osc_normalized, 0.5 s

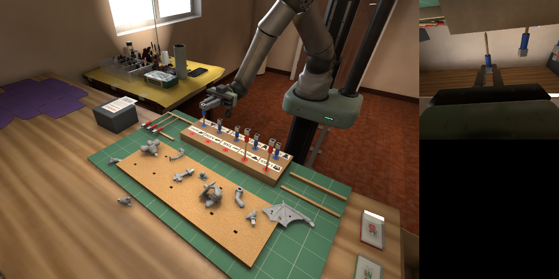R 574 -248 121, 99 -7 8, 7 100 0, 13. Base. Camera 1122 138 491, -66 -44 -61, -56 83 0

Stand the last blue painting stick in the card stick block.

[-0.001, 0.000, -0.062, 0.000, 0.000, 0.000, 0.99, 0.000, 0.000, 0.000]
